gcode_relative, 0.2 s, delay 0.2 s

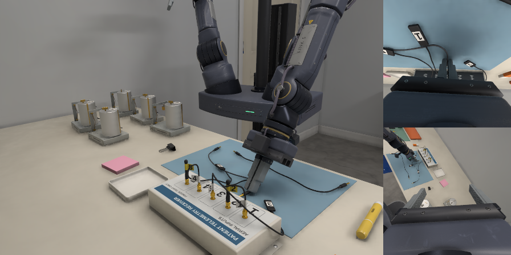R 388 -204 471, 68 43 -59, 71 -58 40, 110. L 583 290 16, 53 -14 -84, 27 96 0, 3. Camera 1085 553 346, -72 -62 -32, -65 76 -4

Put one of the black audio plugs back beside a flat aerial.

T1 G91 G1 X0.4 Y0.0 Z-0.1
T2 G91 G1 X0.0 Y0.0 Z0.0 A0.0 B0.0 C0.0 S20.5
